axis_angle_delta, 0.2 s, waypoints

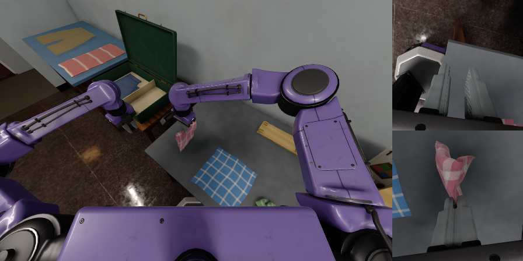R 468 53 186, 0 0 -100, 60 80 0, 3. L 460 301 202, 0 0 -100, 81 -59 0, 22. Base. Head 0 57. Camera 119 0 709, 54 0 -84, 0 -100 0

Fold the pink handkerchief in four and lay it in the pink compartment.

right position: 0.0 0.0 0.2; rotation: 0.35 -0.53 0.77 0.6; gripper: 0.4
left position: 0.1 0.0 -0.1; rotation: -0.97 0.00 0.24 0.2
base: 0.0 0.0 0.0
head: -0.1 -0.9
